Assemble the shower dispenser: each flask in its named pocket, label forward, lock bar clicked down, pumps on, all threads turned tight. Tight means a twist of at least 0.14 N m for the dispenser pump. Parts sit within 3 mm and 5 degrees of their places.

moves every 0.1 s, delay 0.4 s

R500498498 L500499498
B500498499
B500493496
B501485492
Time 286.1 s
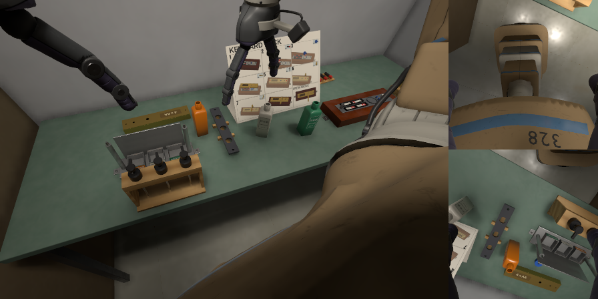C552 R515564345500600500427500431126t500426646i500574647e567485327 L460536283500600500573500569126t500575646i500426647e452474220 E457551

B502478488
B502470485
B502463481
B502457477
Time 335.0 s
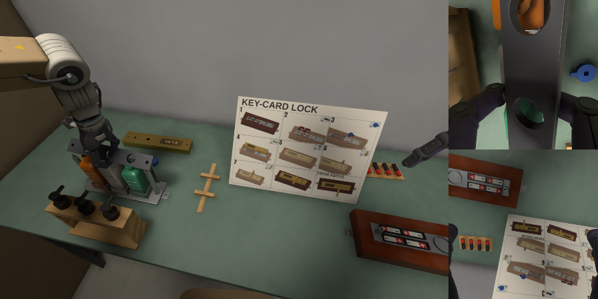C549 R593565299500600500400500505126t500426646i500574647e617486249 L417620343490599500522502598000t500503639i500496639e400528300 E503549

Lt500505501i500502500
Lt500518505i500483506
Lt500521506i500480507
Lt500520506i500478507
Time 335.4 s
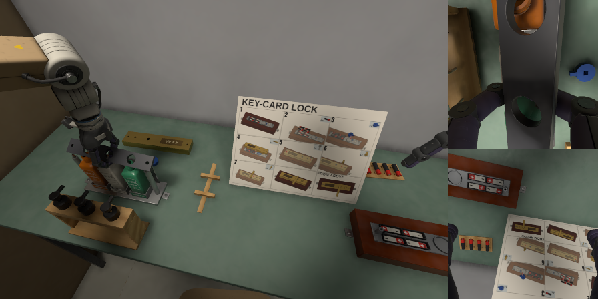C549 R593565299500600500400500505126t500426646i500574647e616486250 L417620343490600500522502598000t500503640i500496640e400527300 E503549

Lt500518505i500482505
Lt500508502i500484504
Lt500498499i500485504
L497504496t500495499i500486504
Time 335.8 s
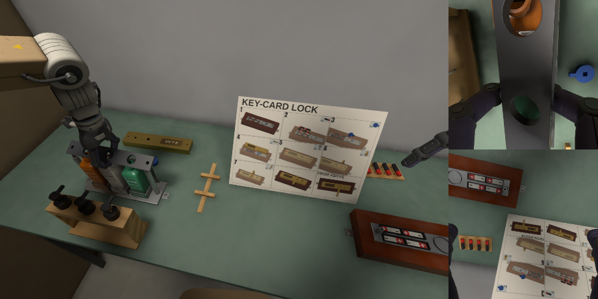C549 R593565299500600500400500505126t500426646i500574647e617486250 L417620343490599500521502598009t500513642i500488643e400527300 E503549

Lt500495499i500501500
L499499497i500507499
Li500508499
Lt500496499i500507498
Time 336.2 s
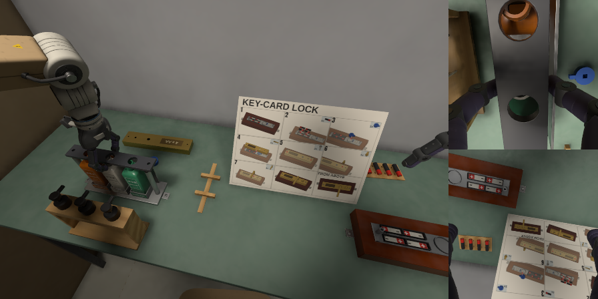C549 R593565299500600500400500505126t500426646i500574647e617486249 L416620343490599500521502598040t500528647i500472647e400528300 E503549

Lt500493498i500509497
Lt500492498i500509497
Li500509498
L500500498
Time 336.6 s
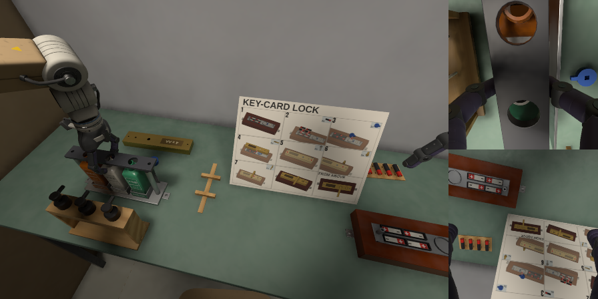C549 R594565299500600500400500505126t500426646i500574647e618486249 L416621342490599500521502598036t500525646i500472648e400528299 E503549

hold
hold
Lt500498500i500504499
Lt500505501i500498500
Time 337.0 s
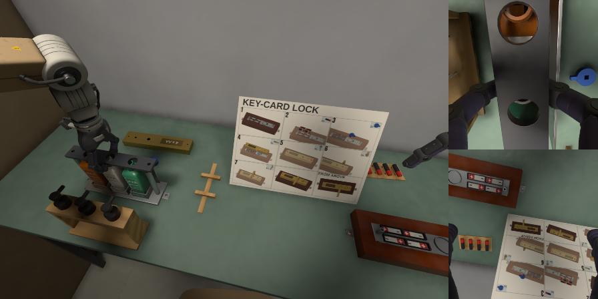C549 R593565299500600500400500505126t500426646i500574647e618486249 L416620342490599500521502598027t500520645i500477646e400528299 E503549

Lt500512501i500491501
Lt500514501i500488501
Lt500513500
Lt500510500i500495500
hold
Lt500500501
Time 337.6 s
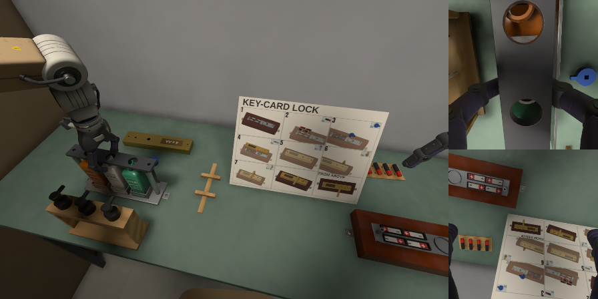C549 R593565299500600500400500505126t500426646i500574647e618486249 L416620342490599500521502598037t500527646i500473647e400528299 E503549

L501496498t500497501
L503492498501499499500t500497500
L505489497
L505488497
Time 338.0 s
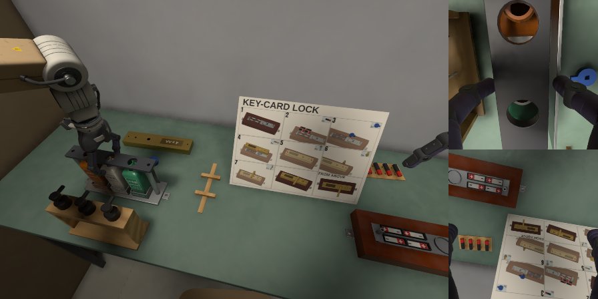C549 R593565299500600500400500505126t500426646i500574647e618486249 L416621342490599500521502598056t500538646i500466647e400528299 E503549

L505488498501499500500
L505489498
L504491497
hold
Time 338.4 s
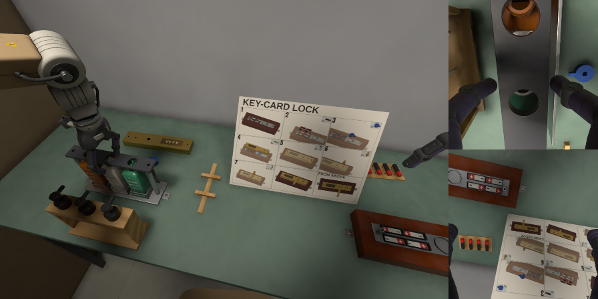C549 R594565299500600500400500505126t500426646i500574647e618486249 L417618341490600501520501598053t500535646i500466647e399526299 E503549

hold
hold
hold
Lt500495500i500505500
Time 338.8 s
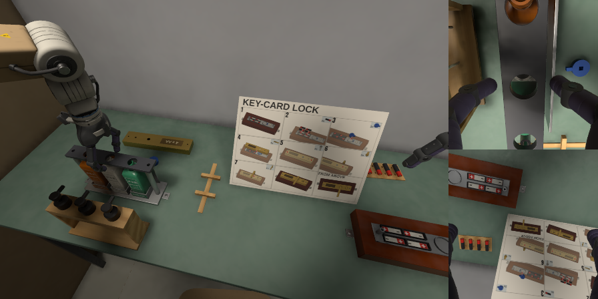C549 R593565299500600500400500505126t500426646i500574647e618486249 L419614341490600502519500598053t500535646i500466647e399524298 E503549

hold
Lt500495500i500505500
Lt500495500i500506500
Lt500495500i500506500
Lt500495500i500506500
Lt500491498i500514496
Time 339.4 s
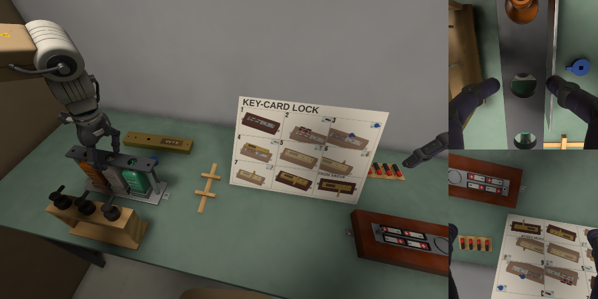C549 R593565299500600500400500505126t500426646i500574647e618486249 L419614341490600501520501598045t500531646i500469647e399524298 E503549

Lt500473489i500539481
Lt500459476i500556460
Lt500455472i500558454
Li500559454
L498494499
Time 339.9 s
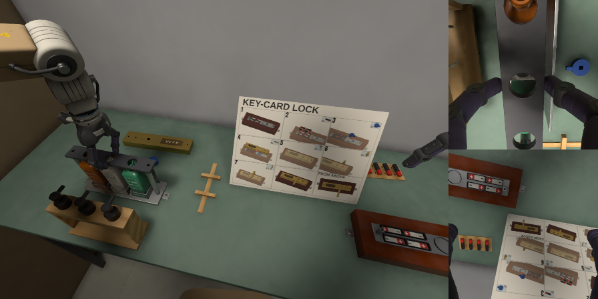C549 R593565299500600500400500505126t500426646i500574647e618486249 L419614341490600501520501598037t500527646i500473647e399524298 E503549

L496491500t500457474
L493492500
L491495500501499499500
L493497500
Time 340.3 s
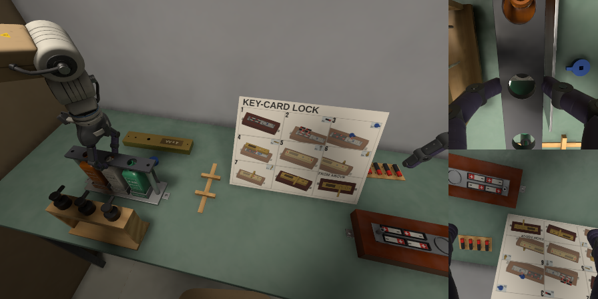C549 R593565299500600500400500505126t500426646i500574647e618486249 L419614341490600501520501598034t500524645i500474646e399524298 E503549

L497498499500500500500
hold
hold
L500504499
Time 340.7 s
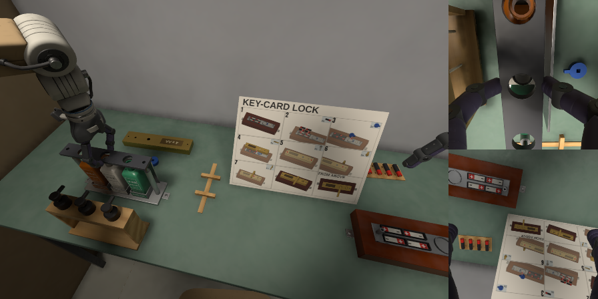C549 R593565299500600500400500505126t500426646i500574647e618486249 L416612342491600502519500598034t500524645i500474646e398523297 E503549

L500510500499501501500
L500513500
L500512499
L500511499
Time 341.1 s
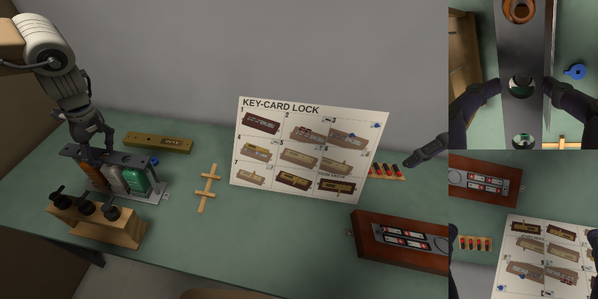C549 R593565299500600500400500505126t500426646i500574647e618486249 L416612342491600502519500598034t500524645i500474646e397523297 E503549

L500510498
L500506498
hold
hold
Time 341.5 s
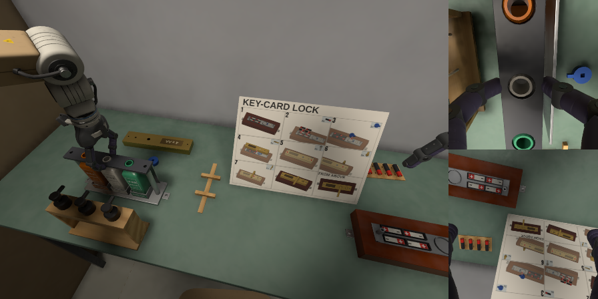C549 R593565299500600500400500505126t500426646i500574647e618486249 L416618342490599501520501598034t500524645i500474646e399526299 E503549

Lt500466483i500551470
Lt500487496i500520494
Lt500501500i500499500
L500500499t500503500i500497500
Lt500504500i500496500
Lt500512500i500489500
Lt500511501
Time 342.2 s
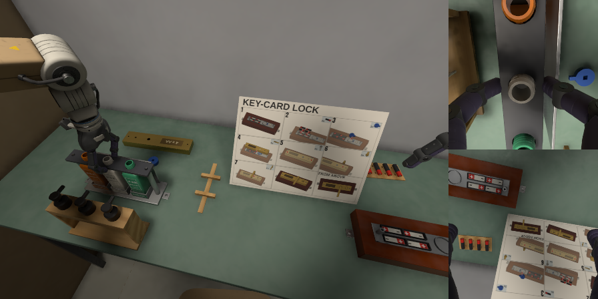C549 R593565299500600500400500505126t500426646i500574647e618486249 L416620342490599501520501598036t500526645i500473646e399528299 E503549

Lt500507501i500494500
hold
hold
L500497498500499500500
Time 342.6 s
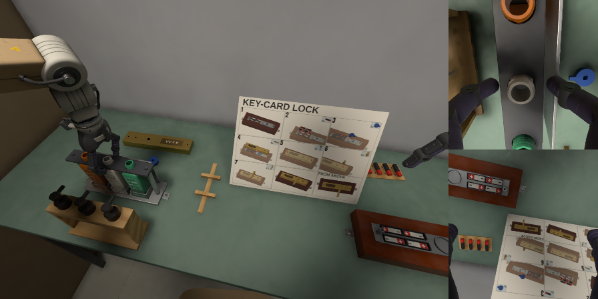C549 R593565299500600500400500505126t500426646i500574647e618486249 L416621342490599501520501598053t500534645i500465647e399528299 E503549

L500489498500495499500
L499483498500489499500
L499486498500476499500
L499493499500462498500e505497502
L499498499501454497500e504499502
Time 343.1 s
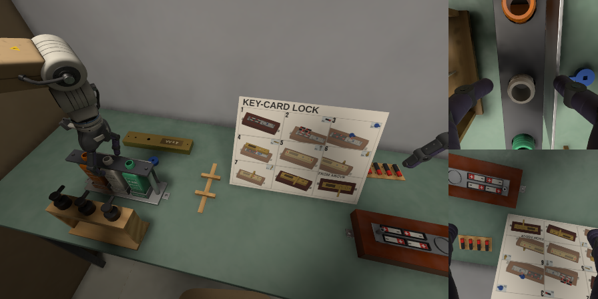C549 R593565299500600500400500505126t500426646i500574647e618486249 L416620342490599501519501598060t500539646i500462647e399528299 E503549

L499498499502451497500
L499499498502450497500e495503498
L499499498502450498500
L499498498502453498500e496501498
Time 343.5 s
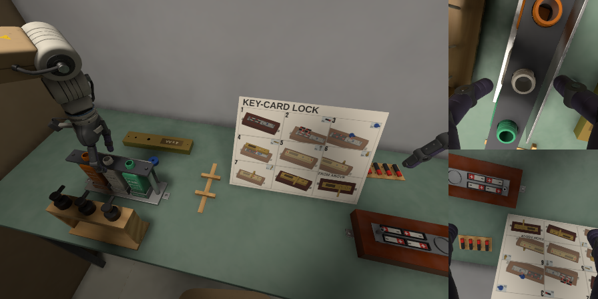C549 R593565299500600500400500505126t500426646i500574647e618486249 L416616342493600498479501598060t500539646i500462647e399526299 E503549

L500499498503456499500
L500500499502466499500e496501498
L500503498501476499500
L500506498501487500500
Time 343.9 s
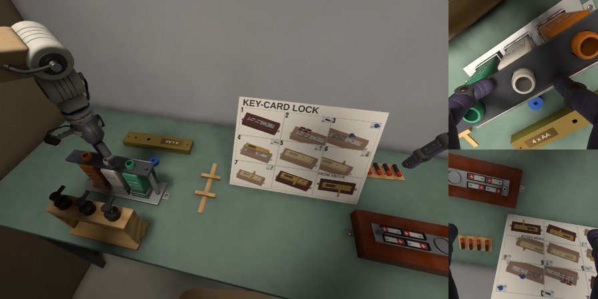C549 R594565299500600500400500505126t500426646i500574647e618486249 L416616342498600498421500561060t500539646i500462647e397527298 E503549

L500510498
L499514499
L499518498
L498518499i500499502
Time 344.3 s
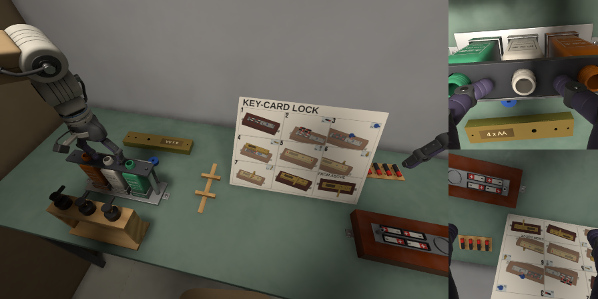C549 R594565299500600500400500505126t500426646i500574647e618486249 L416617342500600500402500521060t500539646i500462646e394528296 E503549

Lt500497501
L497517499499500499500i500497503
Lt500496501i500497504
L497515499
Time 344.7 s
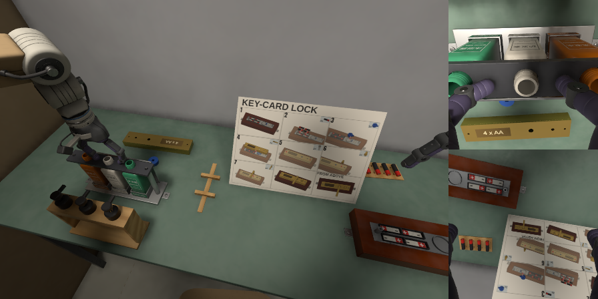C549 R593565300500600500400500505126t500426646i500574647e617486251 L416618343499600501402499519061t500541645i500464644e394529298 E503549

L497505499499501499500t500495501i500497504
L498495499499505500500i500496504
L499493498499521500500
L501495497498538501500t500501500
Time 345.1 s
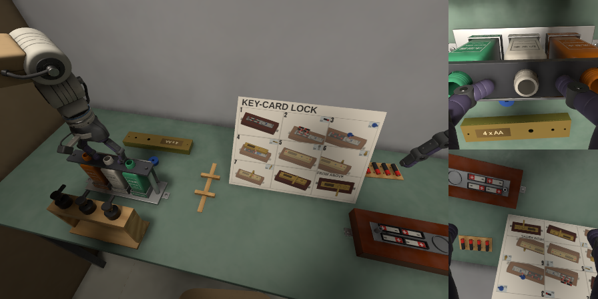C549 R593565300500600500400500505126t500426646i500574647e616486251 L416618344499600501402499519061t500541646i500463645e394529299 E503549

L501496496498547502500i500502499
L501497497498550502500t500502500i500503498
L501498498498551502500e515488505
L500499500498550503500
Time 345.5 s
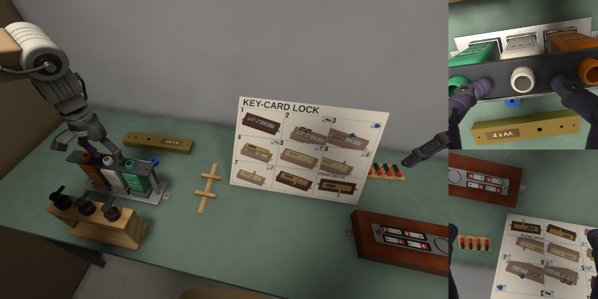C549 R594565299500600499400500505126t500426646i500574647e618486249 L416616342500600499407500537060t500536646i500459649e395527296 E503549

L500499499499549503500e509494503
L500499498499545503500
L500501498500537502500e501502501
L500504498500528502500e500508502
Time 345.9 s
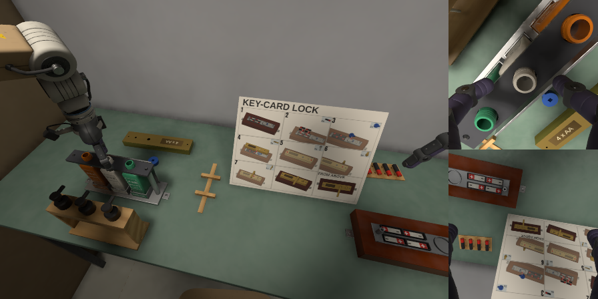C549 R593565299500600500400500505126t500426646i500574647e618486249 L416616342495600497454500589059t500538646i500462647e399523298 E503549

L500509498500515501500e499511502
L499512499e501511503
L499508499
hold
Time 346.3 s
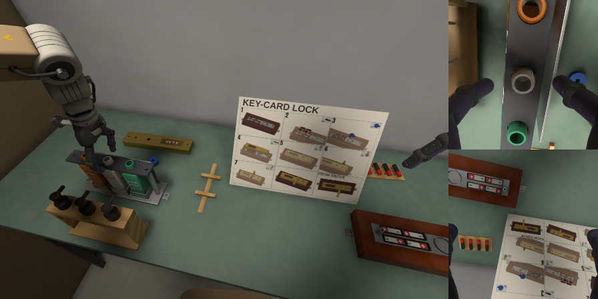C549 R593565299500600500400500505126t500426646i500574647e618486249 L416616342491600500511501599059t500538646i500462647e401521298 E503549

hold
hold
Lt500495500i500505500
L500499499
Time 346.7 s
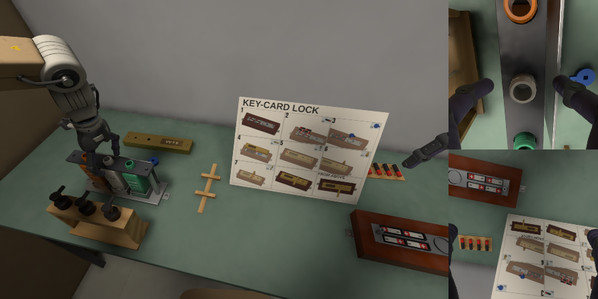C549 R594565299500600500400500505126t500426646i500574647e618486249 L416620342490600501520501598059t500538646i500462647e400525299 E503549

Lt500495500i500505500
Lt500494500i500505500
Lt500494500i500506500
Lt500494500i500506500
Lt500494500i500506500
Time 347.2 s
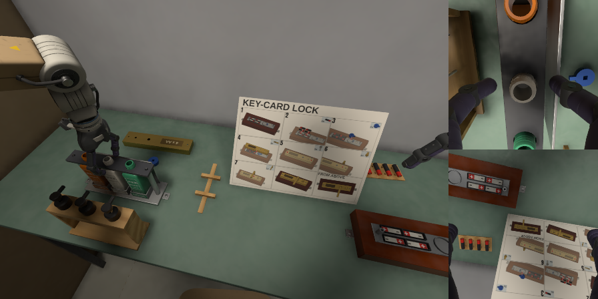C549 R593565299500600500400500505126t500426646i500574647e618486249 L416620342490600501519501598051t500534646i500466647e400525299 E503549

Lt500499500i500506500
Lt500491497i500512496
Lt500477491i500532487
Lt500464483i500546474
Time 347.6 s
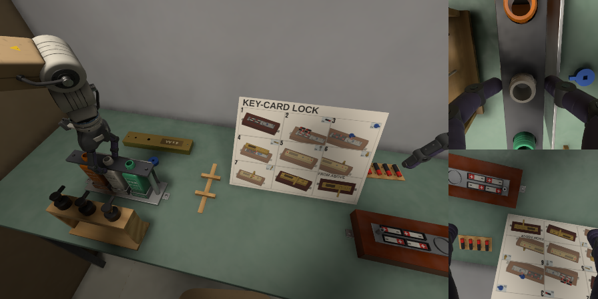C549 R593565299500600500400500505126t500426646i500574647e618486249 L416620342490600501519501598040t500528647i500472647e400525299 E503549

Lt500462481i500550470
L500497498i500550469
L500496498
Lt500463481
L500496498
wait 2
Lt500480493i500529489
Lt500501500i500501500
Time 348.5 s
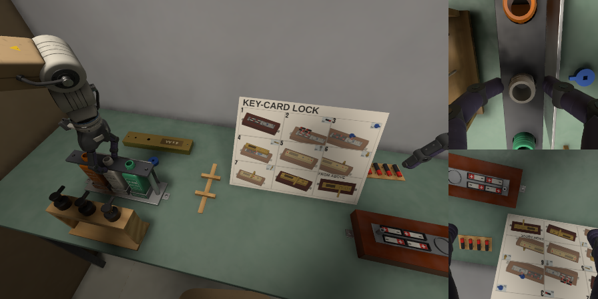C549 R594565299500600500400500505126t500426646i500574647e618486248 L416620342490600501519501598035t500526646i500474646e400525299 E503549

L500496498t500502500i500498500
Lt500503500i500496500
Lt500508500i500491500
Lt500509500
Lt500506500i500495500
Lt500501500
L500492498
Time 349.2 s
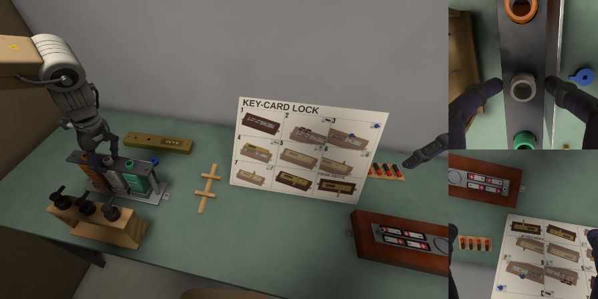C549 R593565299500600500400500505126t500426646i500574647e618486249 L416620342490600501519501598041t500529646i500472647e400525299 E503549

L501480497500501500500
L502471489500507499500
L501470474500516498500
L498475458499526497500
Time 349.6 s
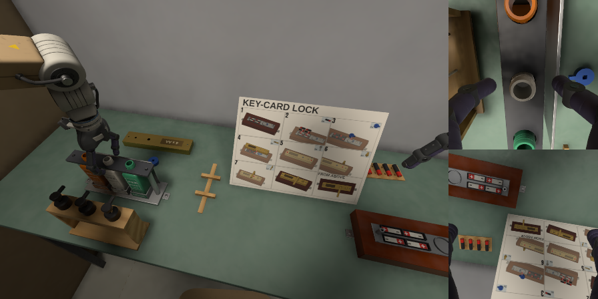C549 R593565299500600500400500505126t500426646i500574647e618486249 L416620342490600501519501598056t500537646i500465647e400525299 E503549

L495482448498533496500
L495489445497535496500
L496495447497535496500
L497499454497530497500e477500476
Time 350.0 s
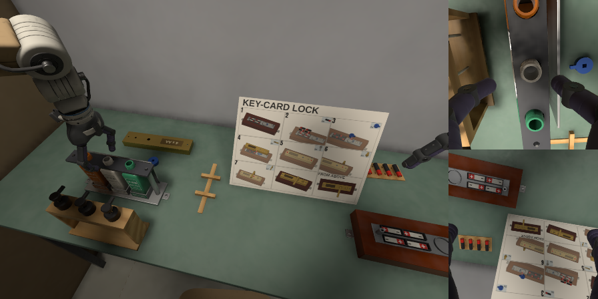C549 R593565299500600500400500505126t500426646i500574647e618486249 L417610337491600502530501595055t500536646i500465647e395519294 E503549

L497501466497522498500
L498501478498513499500
L500500490499506499500
hold
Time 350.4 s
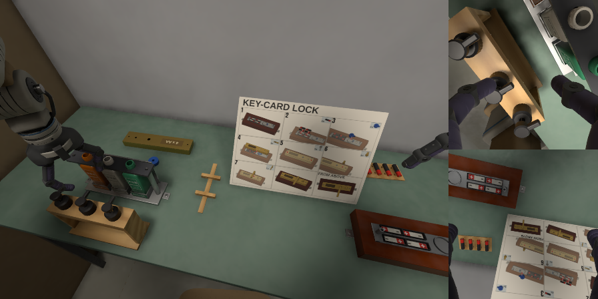C549 R594565299500600500400500505126t500426646i500574647e618486249 L416605317498600503570500571055t500536646i500465647e380516282 E503549

L500499499499500500500
hold
L500499498
hold
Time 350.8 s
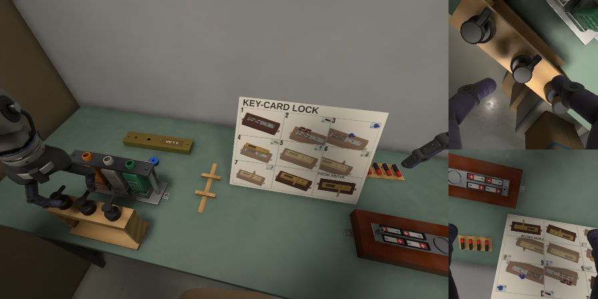C549 R594565299500600500400500505126t500426646i500574647e618486250 L415606307500600501584499554055t500536646i500465647e375516276 E503549

L500501499t500495500i500505500
L500511499t500491498i500514497
L500521499t500496500i500504500
L500525498t500487497i500518495
L499523498t500501501i500496501
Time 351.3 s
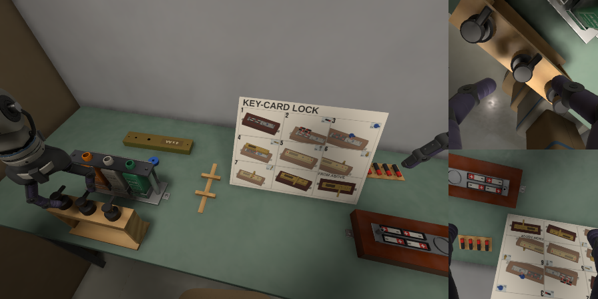C549 R594565299500600500400500505126t500426646i500574647e618486249 L415606307500600500584500554055t500536646i500465647e375516276 E503549

L500520499500500500500
L500517499e500515505
L500510499
Lt500501500
